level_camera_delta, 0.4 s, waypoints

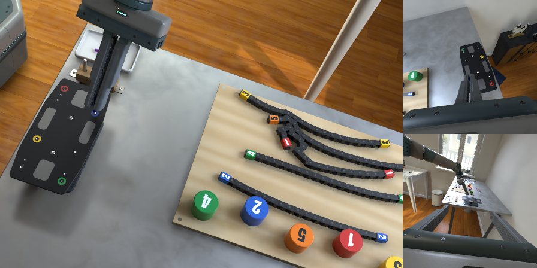R -465 596 703, 87 30 -40, -38 -12 -92, 128. L -24 754 528, -22 82 -53, -92 0 38, 4. Camera 839, 16 83 53, 98 -19 0

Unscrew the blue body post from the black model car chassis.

R500500500500500500500 L501500500500465500496
